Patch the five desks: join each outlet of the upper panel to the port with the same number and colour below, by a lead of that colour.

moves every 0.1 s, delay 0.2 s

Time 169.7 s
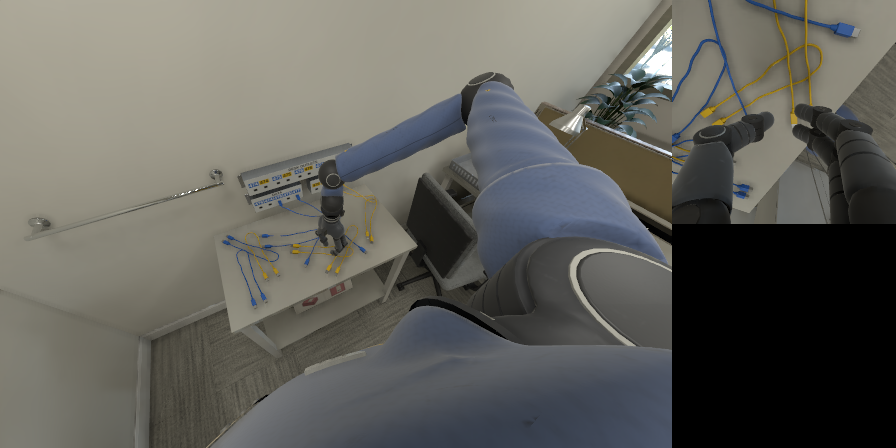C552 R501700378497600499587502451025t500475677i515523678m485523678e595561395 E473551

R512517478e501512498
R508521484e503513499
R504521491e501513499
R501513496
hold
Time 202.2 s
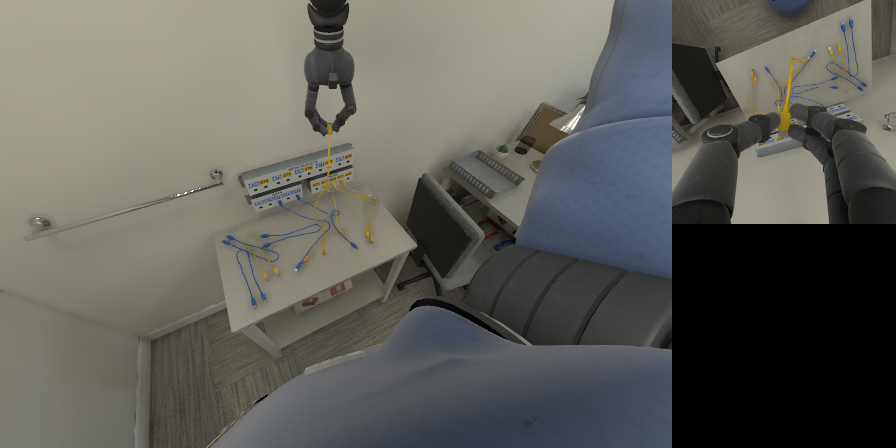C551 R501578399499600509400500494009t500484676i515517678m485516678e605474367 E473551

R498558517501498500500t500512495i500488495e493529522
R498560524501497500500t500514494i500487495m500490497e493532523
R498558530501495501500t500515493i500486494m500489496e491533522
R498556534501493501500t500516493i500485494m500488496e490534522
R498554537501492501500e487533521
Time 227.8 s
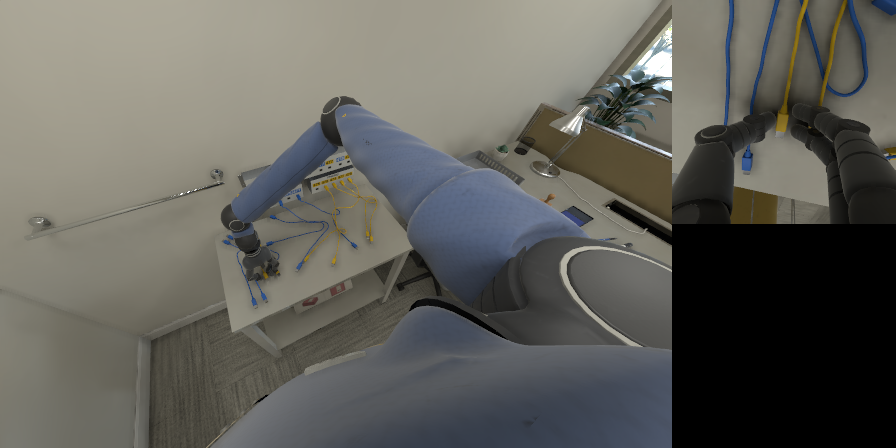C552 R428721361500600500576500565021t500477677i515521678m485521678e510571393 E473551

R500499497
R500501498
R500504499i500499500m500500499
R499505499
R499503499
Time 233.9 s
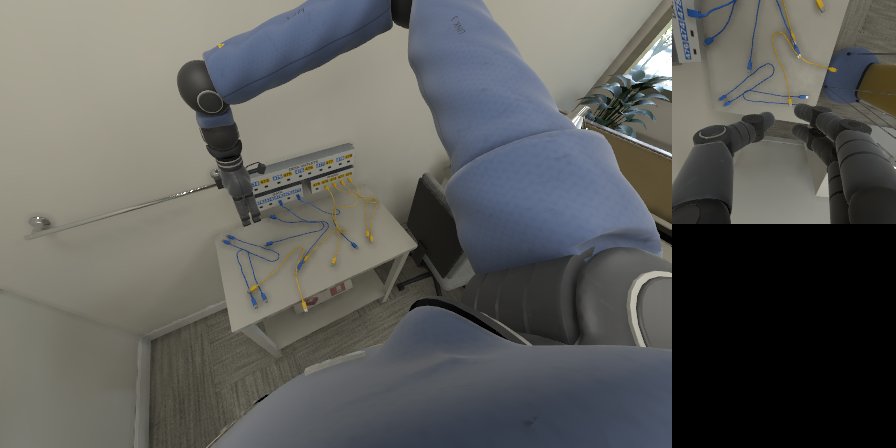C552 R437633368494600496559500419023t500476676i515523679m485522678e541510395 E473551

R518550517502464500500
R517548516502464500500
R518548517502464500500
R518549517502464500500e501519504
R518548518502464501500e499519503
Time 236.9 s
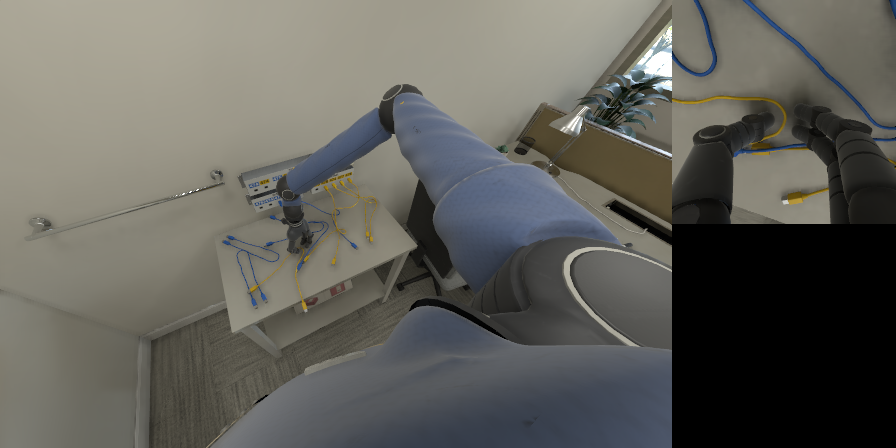C552 R464722396500600500559500581023t500476676i515522678m485522678e548568400 E473551

hold
Ri500496500m500496500
Rt500505500i500496500m500496500
Rt500502500i500499500m500499500
Rt500505498i500497499m500497499
Rt500507497i500495498m500495498
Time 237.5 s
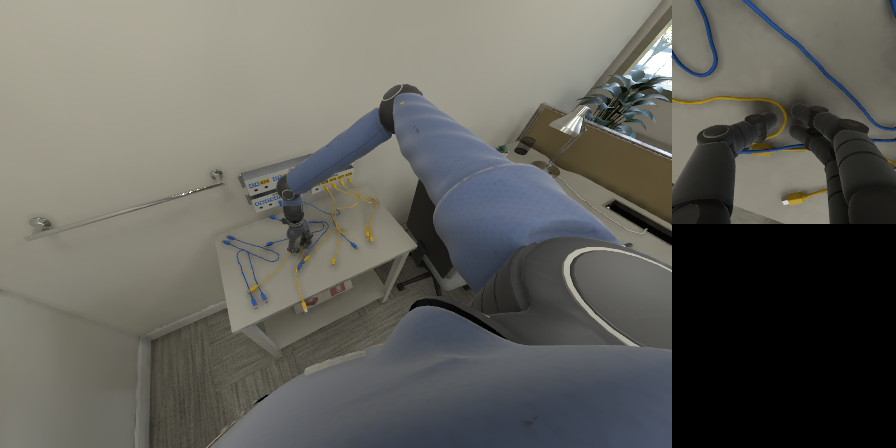C552 R463722396500600500559500581014t500481676i515517678m485517678e548568400 E473551

R501501499t500507498
hold
Rm500498500
R499499501t500502500i500498500
R500499510m500498500
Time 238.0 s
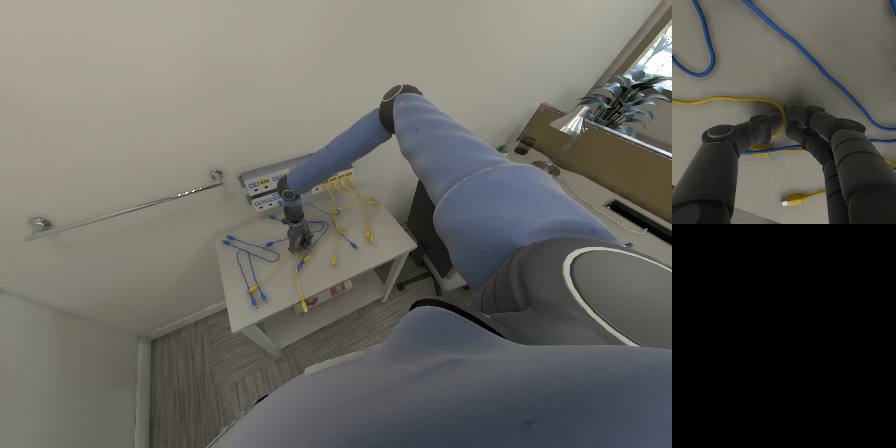C552 R464723396500600500559500581002t500488674i515513676m485512676e548568400 E473551

R501499520
R501499525t500501500i500499500
R501500526t500494503i500504502m500504502
R501500527t500493503
R501500526t500492503i500504502m500504502
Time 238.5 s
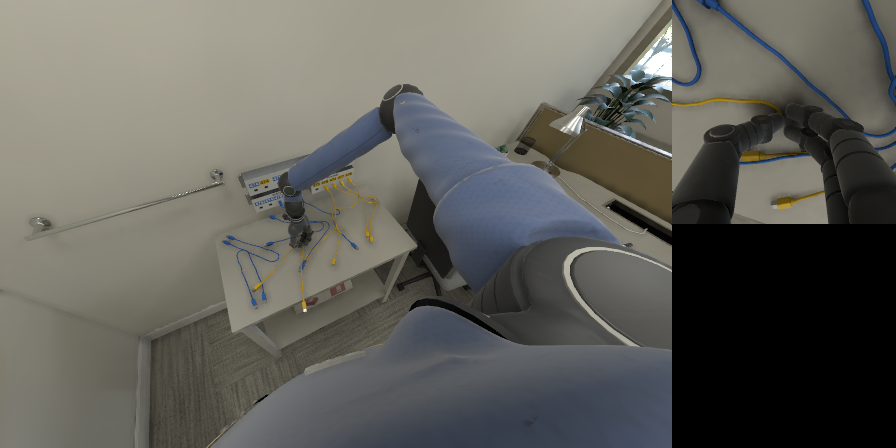C552 R464723405500600499559501581000t500489674i515511676m485510676e548567400 E473551

R501501525t500495502
R501502520
R501502511
R500502503t500501501
Rt500502500
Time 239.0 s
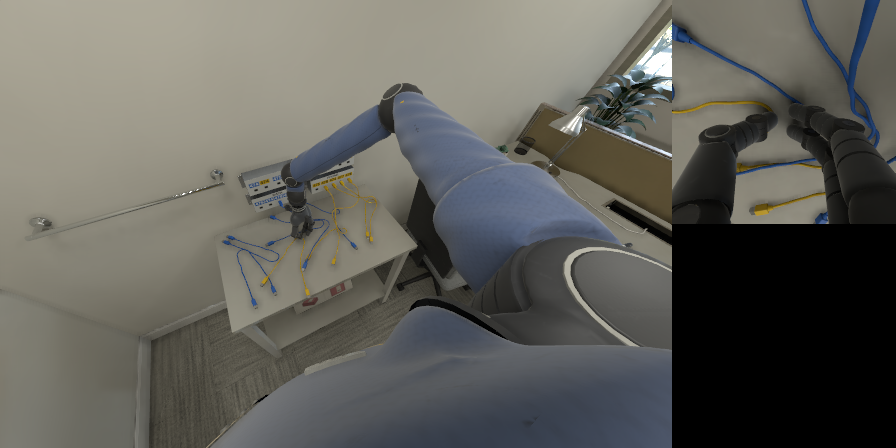C552 R464722417499600499559501581012t500479677i515515678m485515678e548567400 E473551

Rt500503500
Rt500504500
hold
Rt500505499
Rt500504499i500501500m500501500
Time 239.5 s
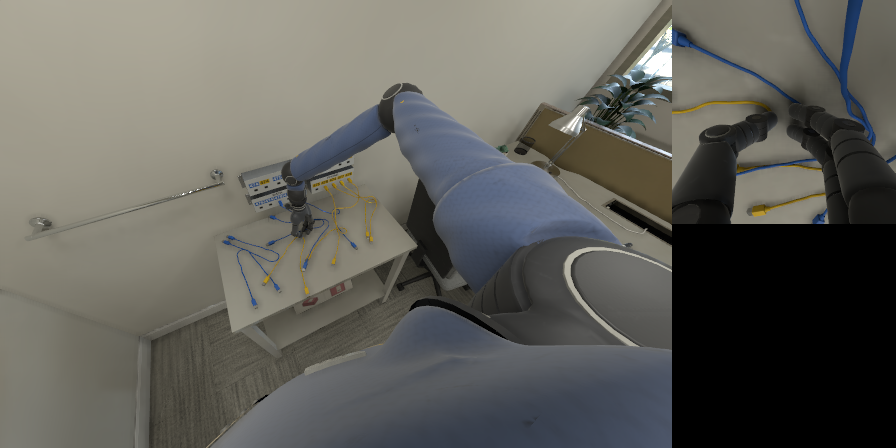C552 R464722417499600499559501581011t500481678i515515678m485515678e548567401 E473551

Rt500496499i500508500m500508500
Rt500494499i500509500
R501502499t500493499i500510500
Rt500493500i500508501m500505501
Ri500507502m500505501
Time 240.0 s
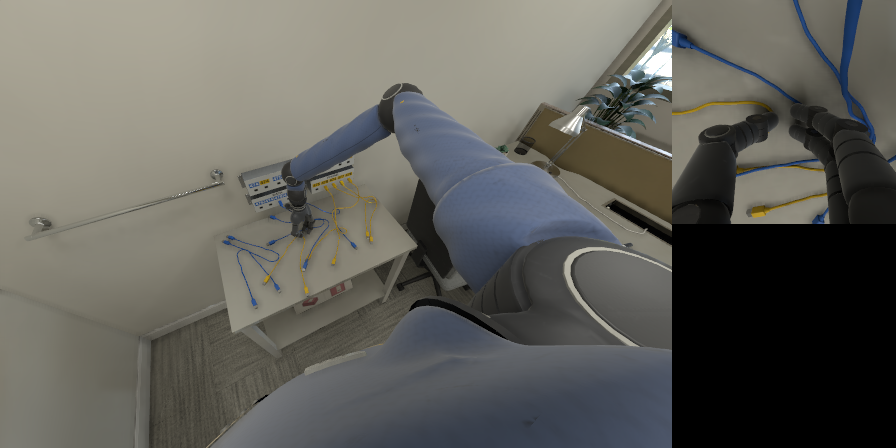C552 R465722418500600499559501581016t500480676i515519677m485519677e548567400 E473551

Rt500495501i500506502m500505501
Rm500505501
Rm500505501
Rt500498502i500505503m500504502
Rm500504502
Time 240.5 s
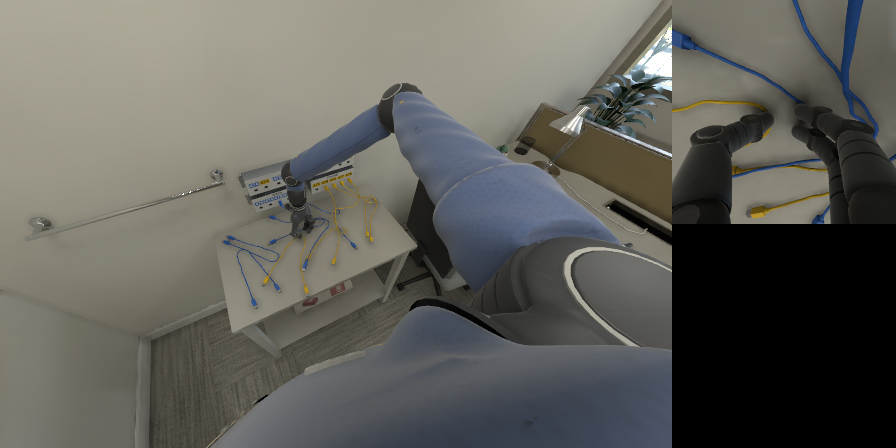C552 R465722418500600500559500581025t500475676i515523677m485522677e548567400 E473551

R500495498
R500486498
R499475498t500500501i500501500m500499500
R499467498t500502499i500497498m500497499
R500467498i500496498e503480502
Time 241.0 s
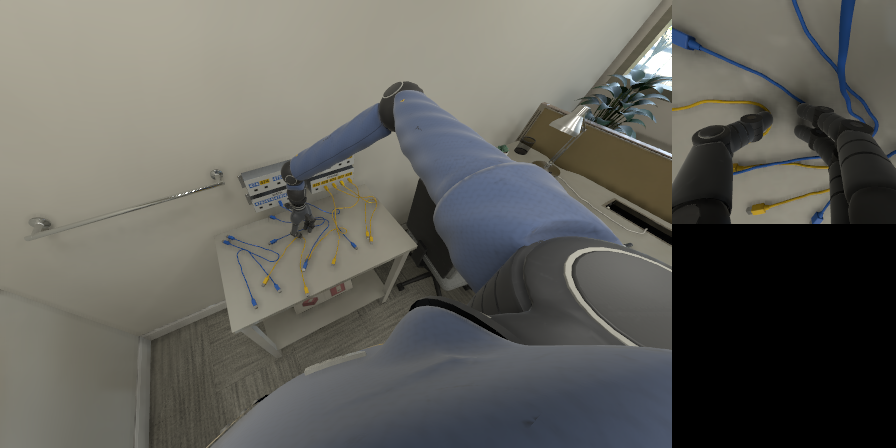C552 R465719417500600500559500581030t500473677i515527680m485526679e549563400 E473551

R500471498t500502499
R499480499
hold
R500498499
hold
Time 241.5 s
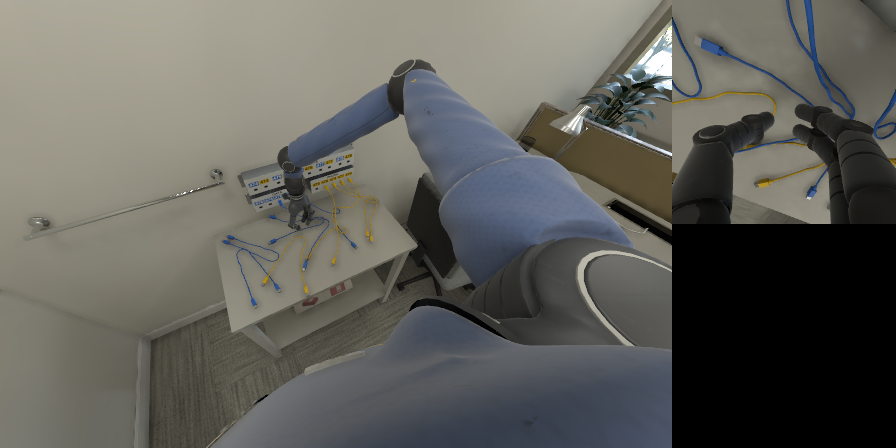C552 R465704417500600500559500581025t500476677i515523678m485523678e552554401 E473551

hold
R500491498
R499481498
R495474491500503500500
R489475479500508500500
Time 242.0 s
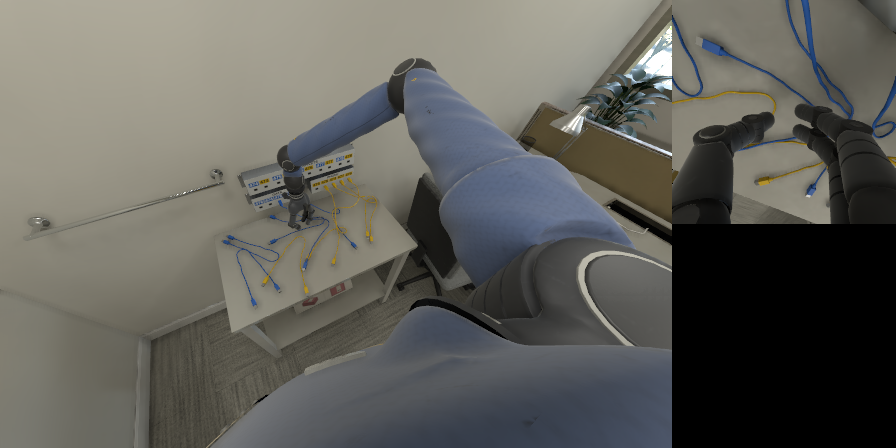C552 R465703417500600500559500581024t500476677i515523678m485523678e553552401 E473551

R482484467500515499500
R475495459500521499500
R473504452500525499500
R471507448500528500500e474521498
R471507448500529500500e472521497
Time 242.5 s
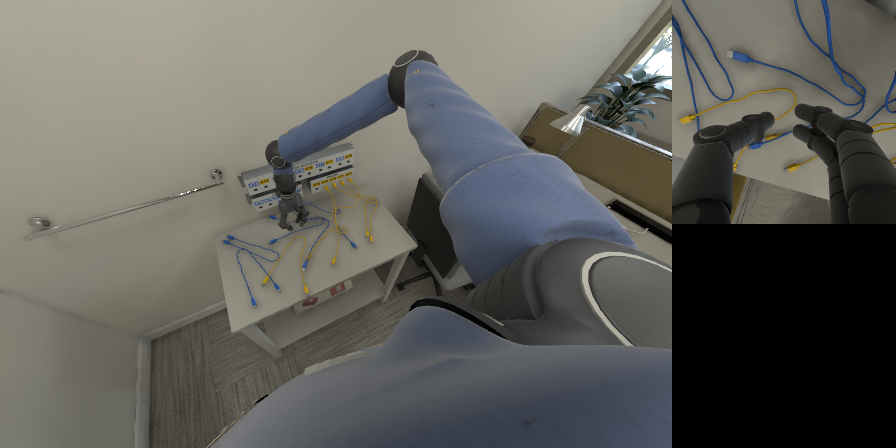C552 R456695403500600500577500564024t500476677i515523678m485523678e547554401 E473551

R470507447500528500500e470523496
R471508447500527500500e470525495
R470506448500527500500e470523494
R473506453499528500500e472523493
R477508459499529500500
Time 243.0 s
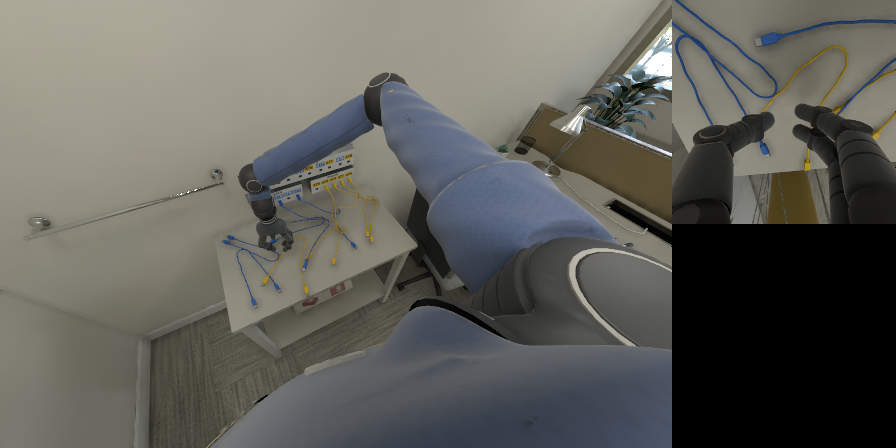C552 R441699376500600501598500517024t500476677i515523678m485523678e532565399 E473551

R482510467500523500500
R485513473500512500500
R489517479
R494521489
R498517494
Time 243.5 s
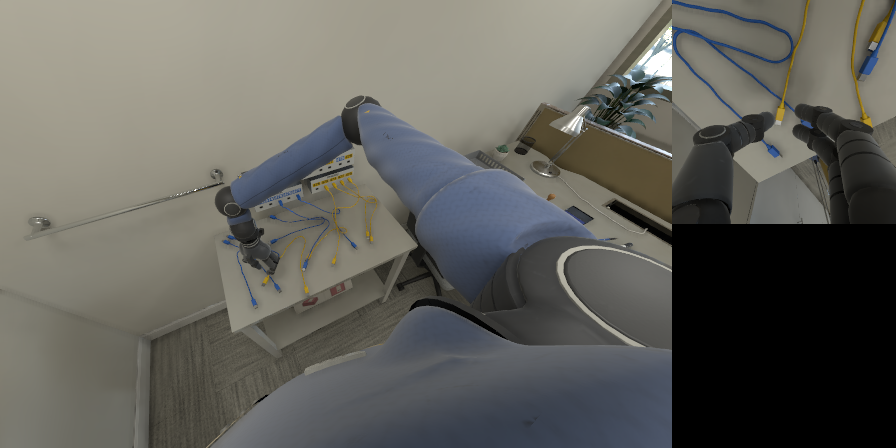C552 R431706357500600500598500480024t500476677i515523678m485523678e520575395 E473551

R499507498
R499500499
hold
hold
hold
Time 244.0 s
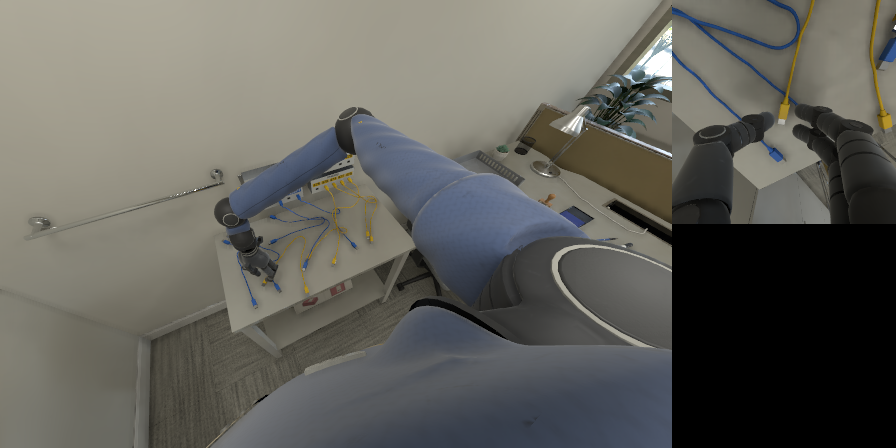C552 R430711356500600500598500481024t500476677i515523678m485523678e519579394 E473551

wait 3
R500508498501502500500
R501517497501503500500t500503499i500498499m500497499
R501519496t500502500i500498500m500498500
R500516498500501500500t500502499m500498499
R500514499t500505498i500496499m500496499
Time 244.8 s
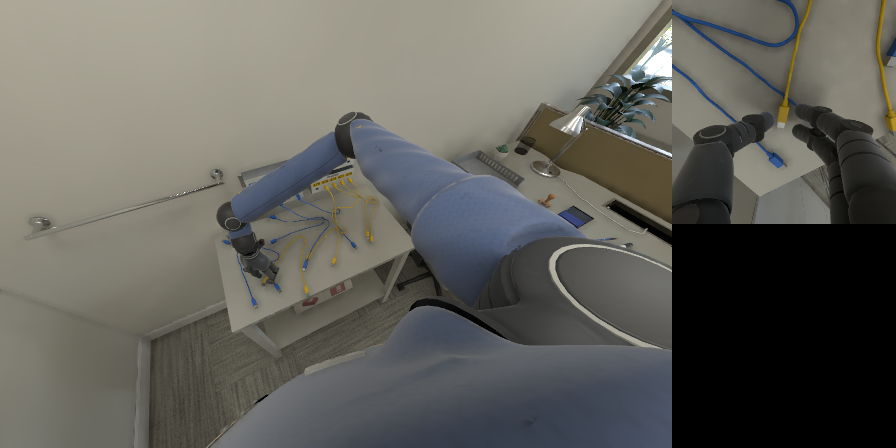C552 R430717355500600500598500478021t500478676i515522677m485521678e519583393 E473551

R500513498t500501500i500499500m500499500
R500508498t500503500i500498500m500498500
Rt500505499i500496500m500496499
Rt500506498i500496500m500495499
Rt500496501i500502502m500502501
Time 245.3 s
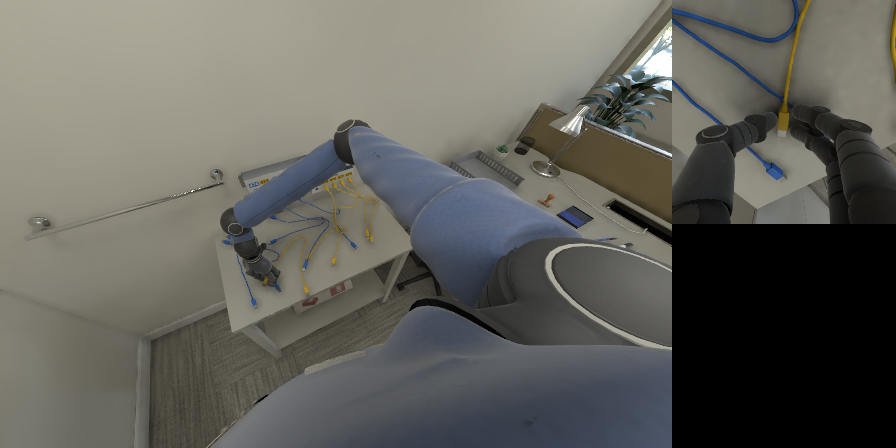C551 R430722355501600500597499478014t500482675i515519676m485518677e517586392 E473551

Rt500494502i500502503m500504501
Rt500493502
Rt500497501i500502503
Rt500503500i500504502m500496500
R499503499t500505500
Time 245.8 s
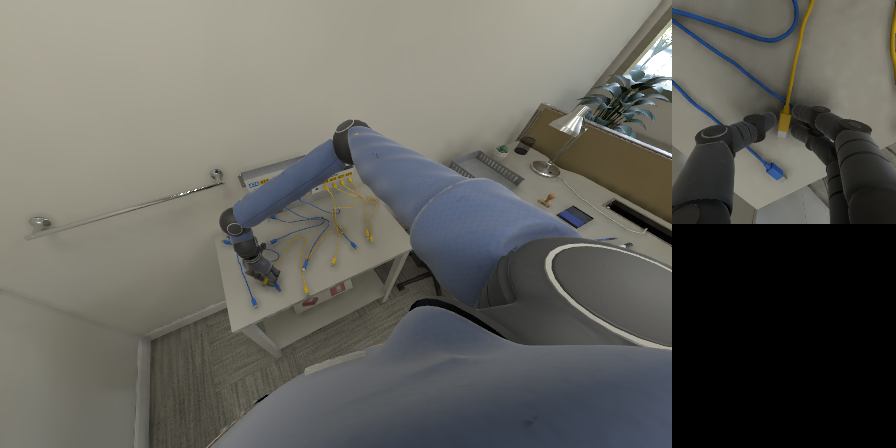C551 R430722355501600501597499478020t500477676i515520677m485521678e517586392 E473551

Rm500495500
Rt500505500m500495500
Rt500505500m500495500
Rt500501500m500499500
Rt500504498i500499500m500496498
Rt500508497i500496500m500493498
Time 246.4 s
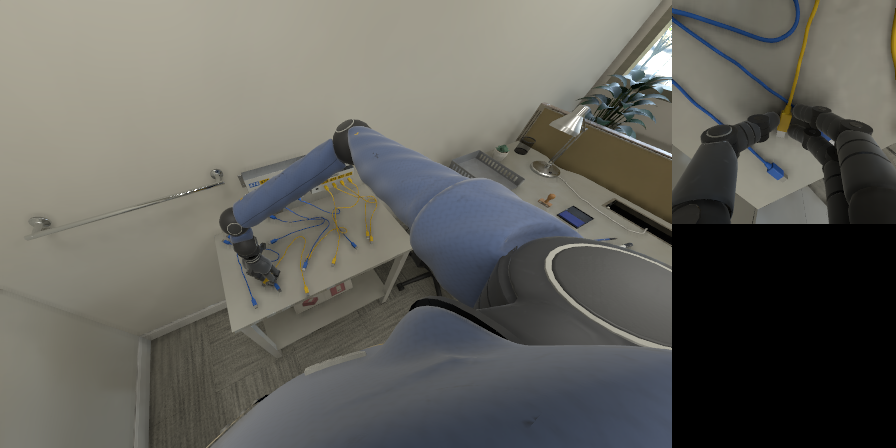C551 R430721355501600500597499478012t500484677i515521677m485515679e517586392 E473551

Rt500509496i500494499m500492497
Rt500508497i500495500
hold
R499501499t500509497i500494500m500491497
R499497499t500514494i500490498m500487495
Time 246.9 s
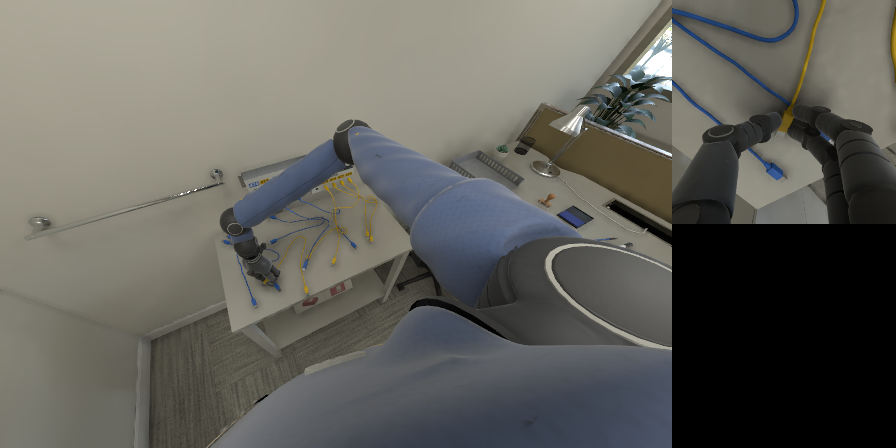C551 R430722355501600500597499478009t500486676i515520676m485515678e517586392 E473551

R499492499t500515493i500489497m500486494
R499488499t500515493m500485494
R499486498e501489503
R500491498e501493502
hold
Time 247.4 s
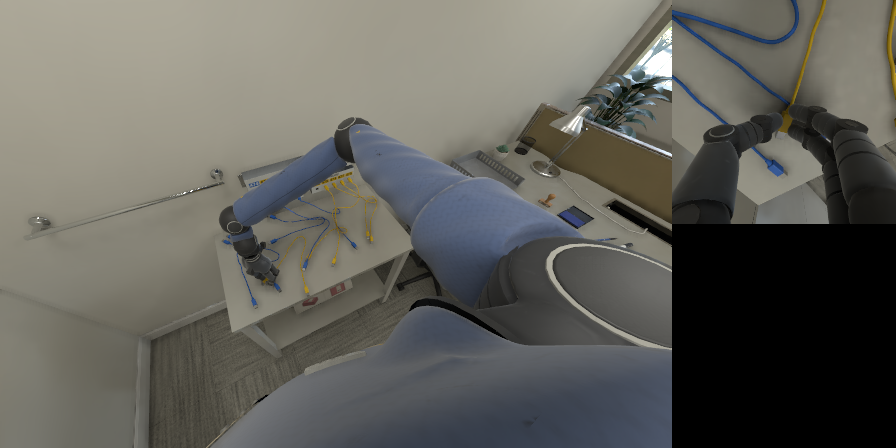C552 R430718355500600500597500478005t500487675i515515676m485516678e519583393 E473551

hold
hold
R499503499
R500507499
R500509498
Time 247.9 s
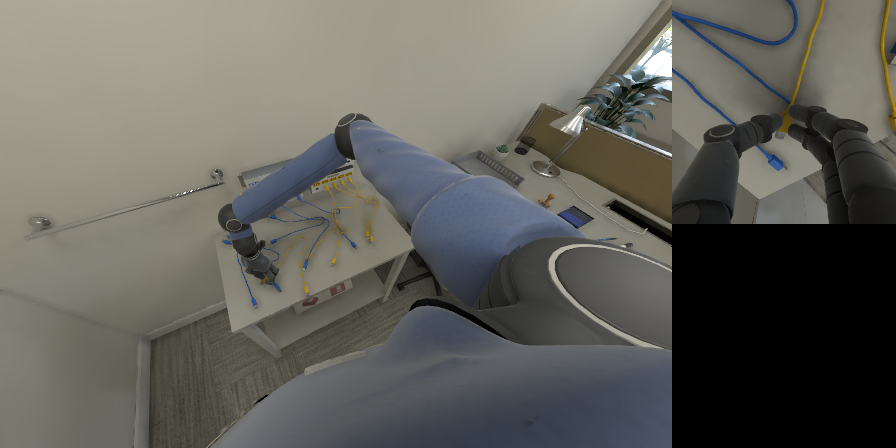C552 R430717355500600500597500478005t500487675i515515676m485516679e518583393 E473551

R500508498
hold
R500501499
hold
hold
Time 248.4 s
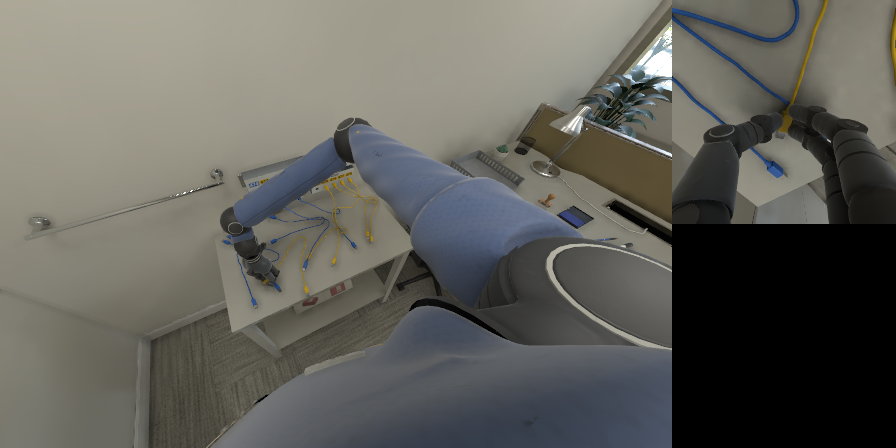C552 R430721355500600500597500478005t500487675i515515675m485516679e518585392 E473551

hold
R500501499
hold
hold
hold
R499500498
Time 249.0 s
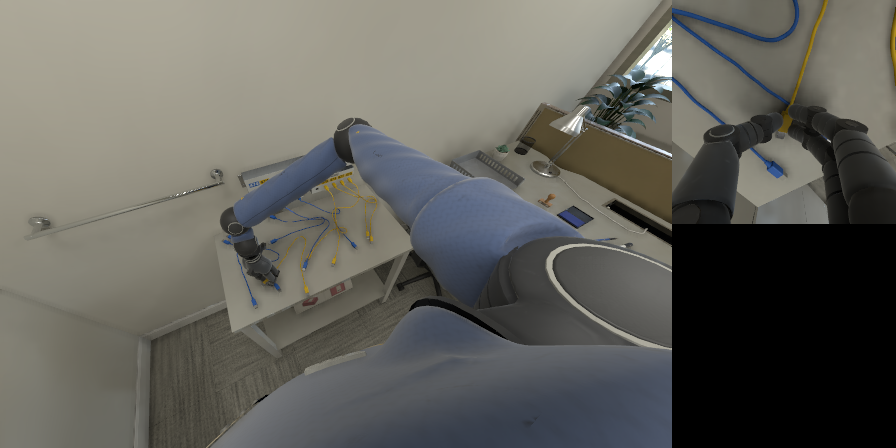C552 R430721355500600500597500478005t500487675i515515675m485516679e518585392 E473551

R497497494
R494494488
R491494483
R490497482
R491502484
R494505488
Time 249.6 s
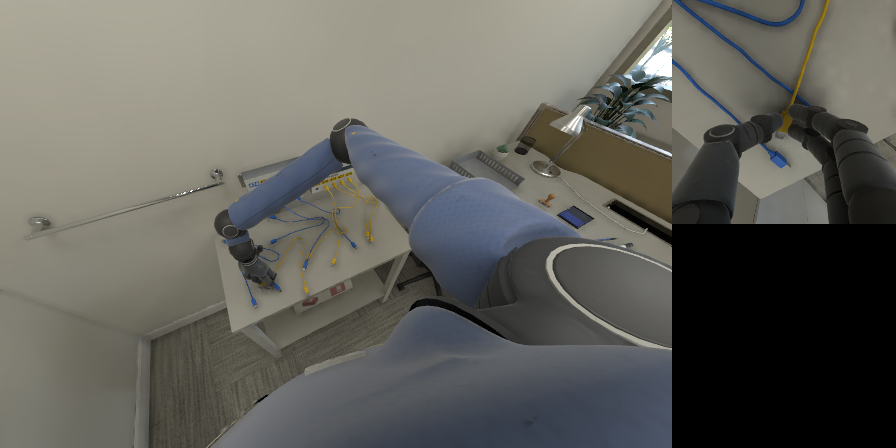C552 R427719349500600500597500478005t500488675i515515675m485516679e514585391 E473551

R497504493
hold
hold
Rt500511495i500496499m500488495
Rt500504499i500499500m500496499
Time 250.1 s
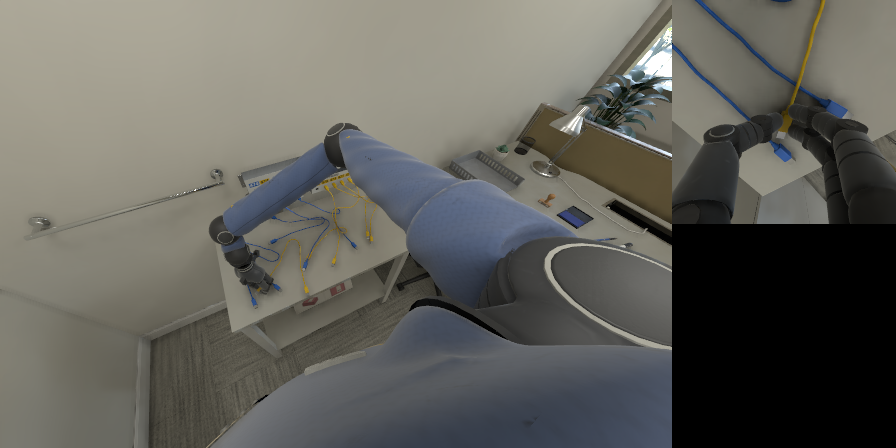C552 R425721346500600500597500478005t500487675i515514675m485516679e511587390 E473551

Rt500499500i500501500m500501500
Rt500498500i500502500m500502500
Rt500497499i500504500m500503499
Rt500496500i500505501m500504500
Rt500492500i500510502m500505499
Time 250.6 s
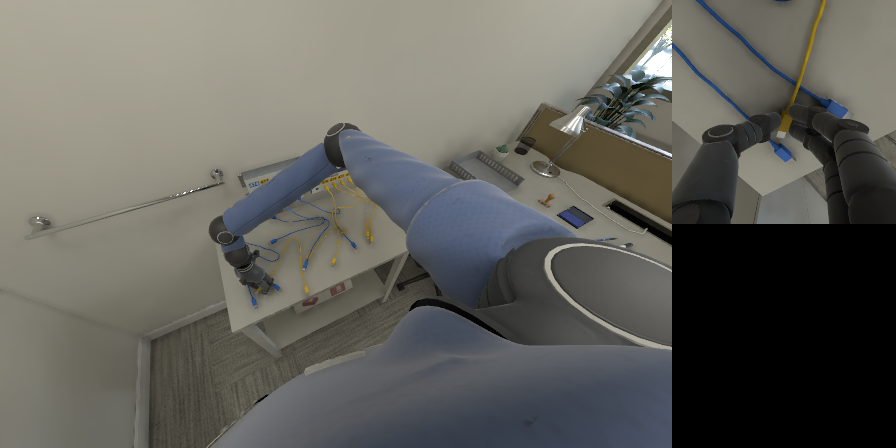C552 R425721346500600500597500478010t500485676i515516675m485518679e511587390 E473551

Rt500493501i500510503
Ri500505503m500502500
Ri500500501
Ri500497500
Ri500497500m500499500
R499498499
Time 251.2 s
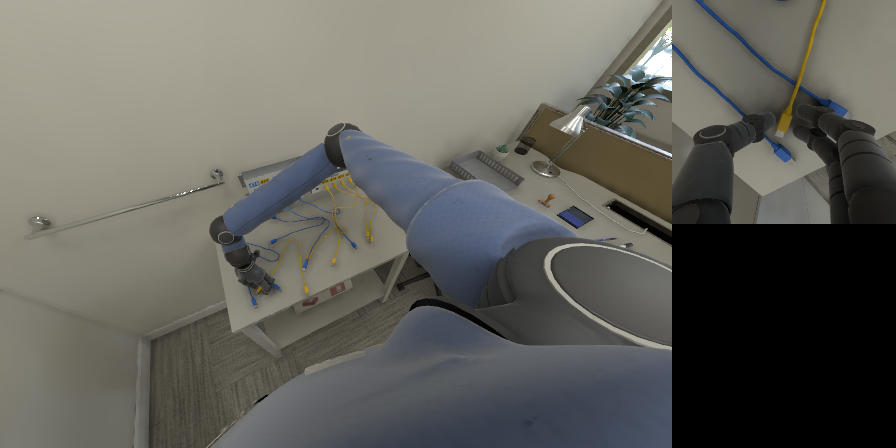C552 R426721346500600500597500478024t500477676i515524678m485523679e512587390 E473551

R499492499
R500486499
R500481499498500500500
R500480499495500501500
R499480500494500502500
R500482499494500501500
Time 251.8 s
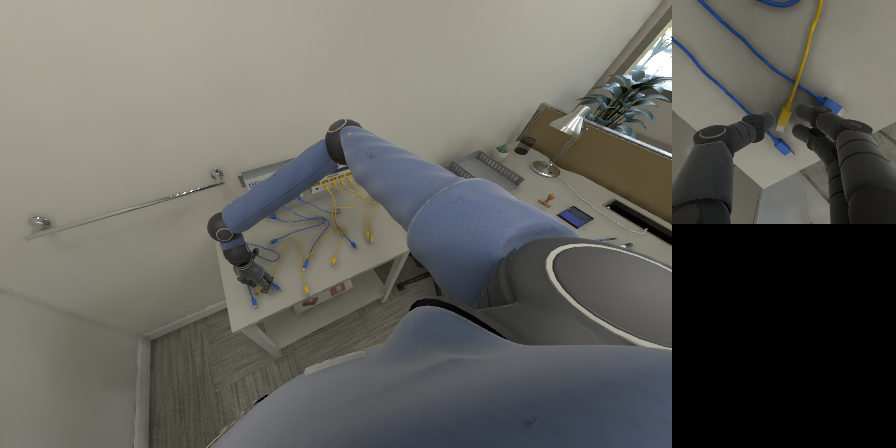C552 R426715346500600498597500478023t500477676i515522678m485523678e515583391 E473551

R500488499496500501500
R499495499498500500500
hold
hold
R500506498503504500500m500499499
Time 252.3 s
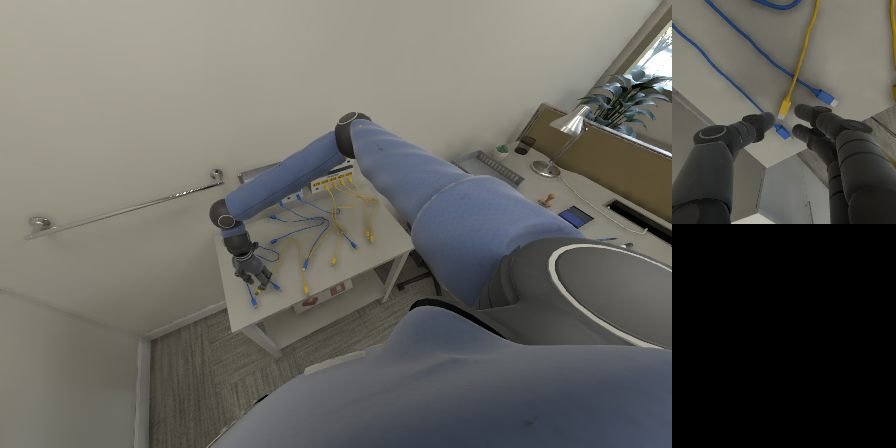C552 R425709346498600491597500478023t500477676i515522678m485522678e518582393 E473551

R501514496505508499500t500502499i500498499m500497499
R501518495506510498500t500501500i500498500m500498500e486511493
R501517495506510498500t500502500m500498500
R500515496505507498500t500505499i500496499m500496499
R500514497t500499500i500501500m500500501
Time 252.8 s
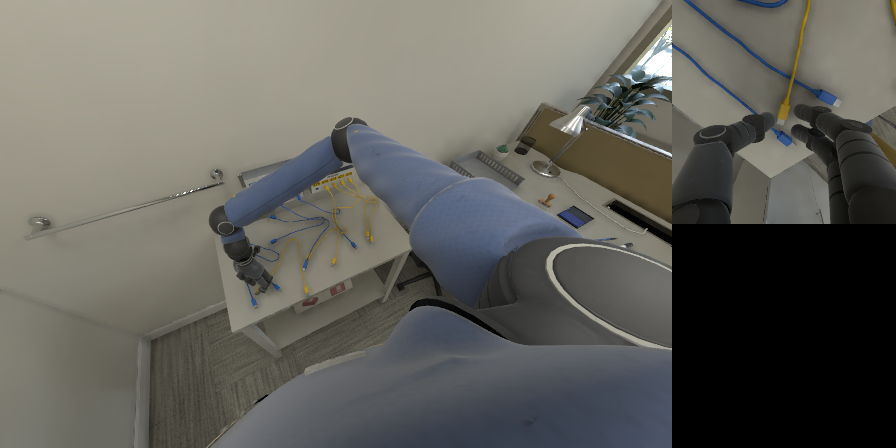C552 R426715345499600498594500467020t500478676i515521678m485520678e514586391 E473551

R500512499t500499501i500501500m500501500
R501511499
R500506499i500500501m500501500
hold
R500504498500500500500
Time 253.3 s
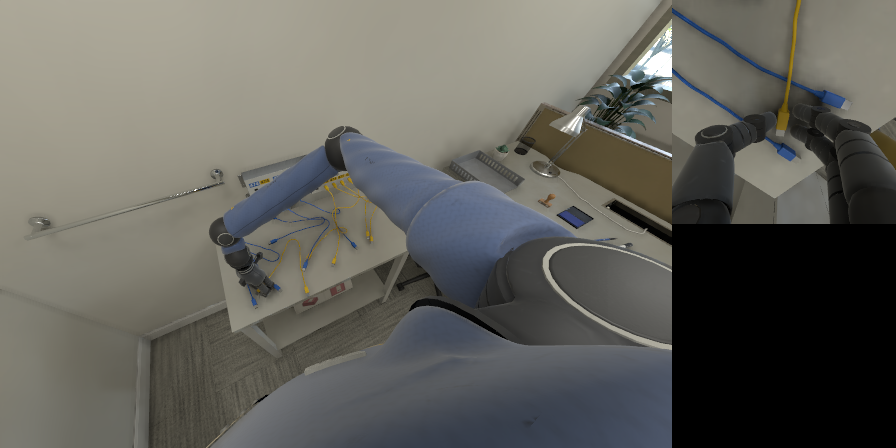C552 R426722345500600501593500463019t500479676i515521678m485520678e512589389 E473551

Rt500498501
R500503498t500497501i500501501m500502501
R500499498
R500495498t500496501m500503501
R500494499i500502500
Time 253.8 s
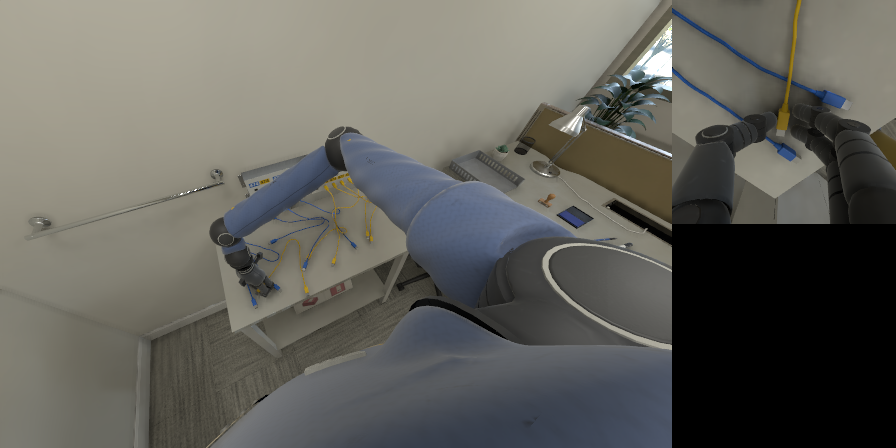C552 R426722345500600501593500463020t500478676i515520678m485520678e512589389 E473551

Rt500499500m500501500
R500499499t500501500i500500499m500500499
R500502499
R500504499m500499500
R500505499
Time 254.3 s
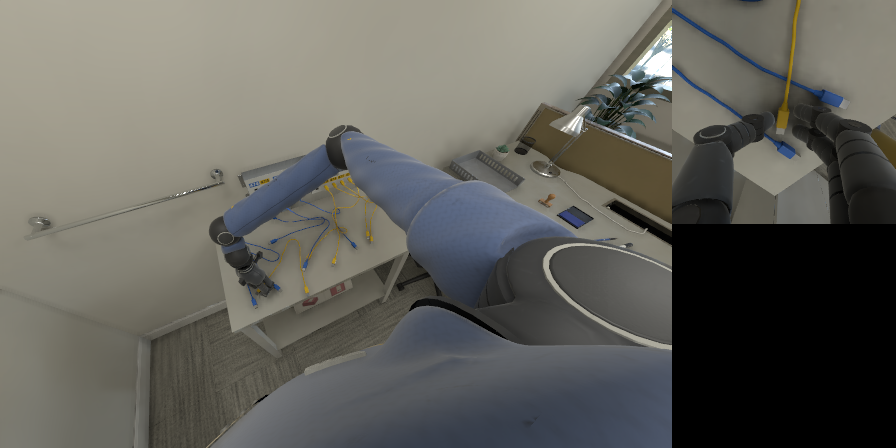C552 R426721345500600501593500463023t500476677i515521678m485522678e513589389 E473551

hold
hold
Rt500504500i500497500m500496500
Rt500505500i500496500m500495500
Rm500495500
Rt500505500i500496500m500495500
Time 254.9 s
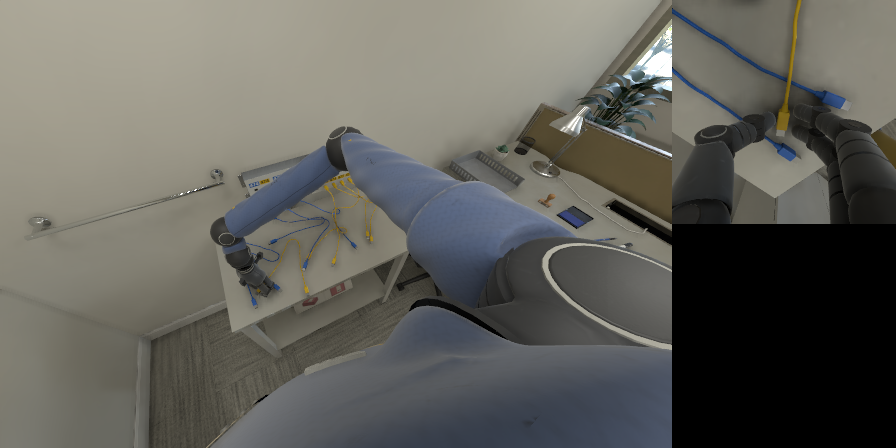C551 R426722346500600501593501463019t500478677i515520678m485520678e513589390 E473551

Rt500505500i500496500m500495500
Rt500505500i500496500m500495500
Rt500502500i500499500m500499500
Rt500505498i500498499m500498499
Rt500508497i500495498m500495498
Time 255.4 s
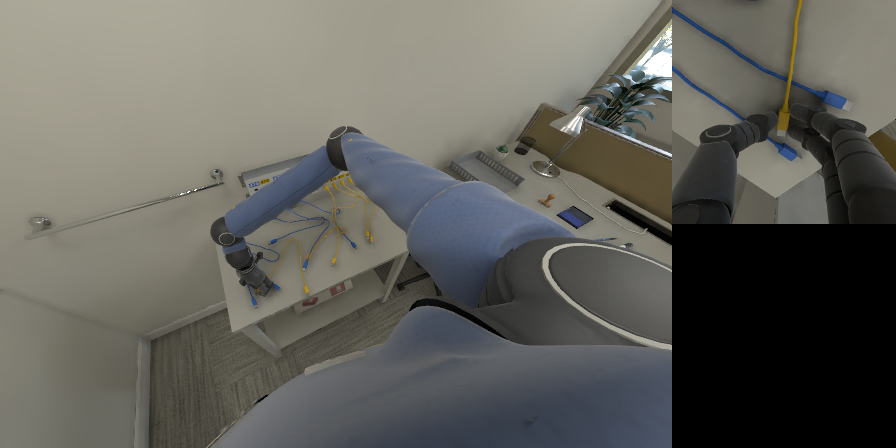C551 R426721346499600501593501463012t500481677i515516678m485515679e513589390 E473551

Rt500510496i500494497m500494497
hold
Ri500493498m500493498
hold
hold
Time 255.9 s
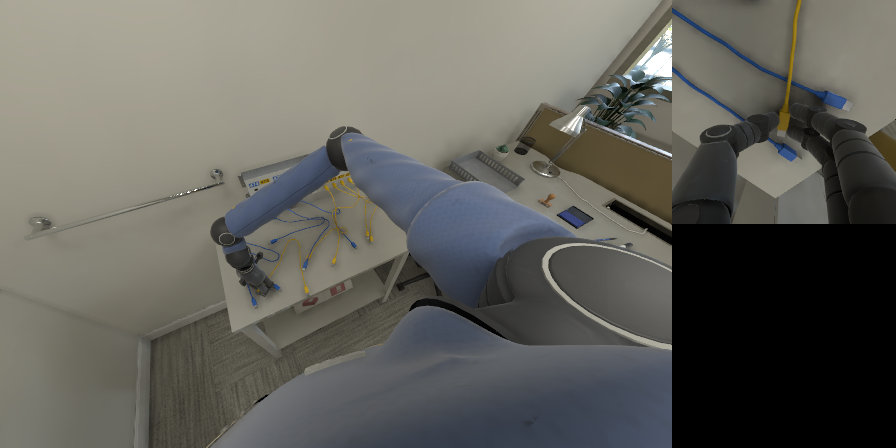C552 R426722346499600501593501463010t500483676i515516678m485514678e513589389 E473551

R501497499t500514494i500490496m500490496
R501492499t500517493i500487495m500488495
R500487499t500515494i500489496m500489496
R499486498t500512496i500491497m500491497
R499491498
Rm500491496
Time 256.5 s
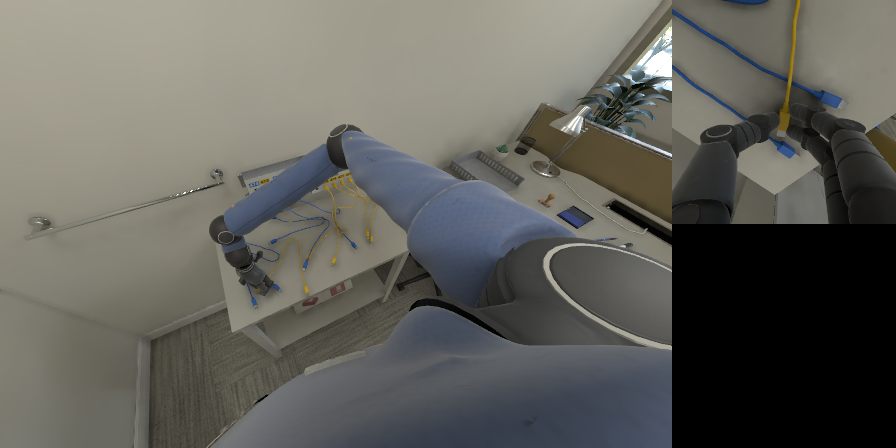C552 R426718345500600501593500463009t500483676i515516678m485514678e513587390 E473551

R500499499t500512495
hold
R500498499
R500494499
R500488499
